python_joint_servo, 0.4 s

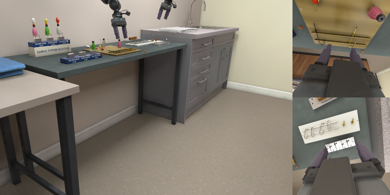R joints 35 92 -99 119 -6 -27 93, 257 -451 1043, 34 0 -94, 0 -100 0, 94. L joints 34 26 -86 88 -75 -34 144, 204 118 926, -30 3 -95, -6 -100 -1, 62. Torso joints 719. Base. Camera -908 1319 1099, 56 -75 -35, -80 -60 3
right.servo_j([0.608, 1.609, -1.729, 2.078, -0.112, -0.469, 1.619])
right.gripper.move(0.094)
left.servo_j([0.588, 0.460, -1.509, 1.541, -1.302, -0.602, 2.510])
left.gripper.move(0.062)
torso.move(0.719)
base.move(0.000, 0.000, 0.000)

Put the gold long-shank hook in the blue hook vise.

right.servo_j([0.608, 1.608, -1.729, 2.077, -0.111, -0.467, 1.619])
left.servo_j([0.654, 0.297, -1.574, 1.317, -1.316, -0.428, 2.480])
